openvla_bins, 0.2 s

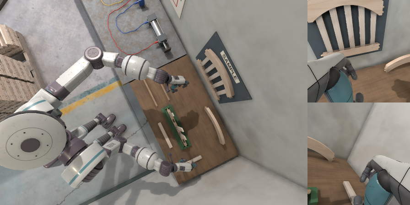R 292 482 1308, 46 1 89, 87 18 -45, 24, tips 24 28 133, 25 89 135, 8 54 93. L 198 -101 1215, 20 45 87, -90 44 -3, 24, tips 24 -28 133, 25 -89 135, 9 -55 93. Base. Camera 1407, 0 -6 -100

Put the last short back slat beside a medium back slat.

132 133 129 144 121 152 51 128 128 128 128 128 128 128 128 128 128 128 128 128 128 128 51 128 128 128 128 128 128 128 128 128 128 128 128
